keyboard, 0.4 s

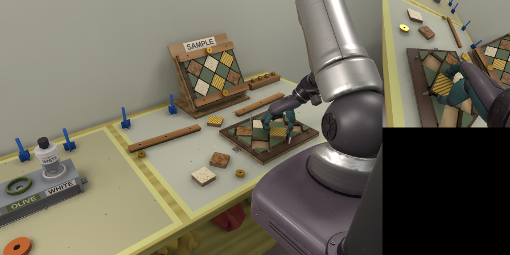R 285 567 857, 0 100 0, -98 0 21, 52, tips 15 12 125, 24 80 126, 6 79 126, -10 43 56, -22 41 51. Base. Camera 610, -2 53 84, 100 4 0

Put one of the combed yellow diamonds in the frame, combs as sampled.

> a7 r12 s4 e1 z16 thumb 0 -9 0 index 0 9 0 middle 0 10 0 ring 0 -2 4 little 0 -1 3
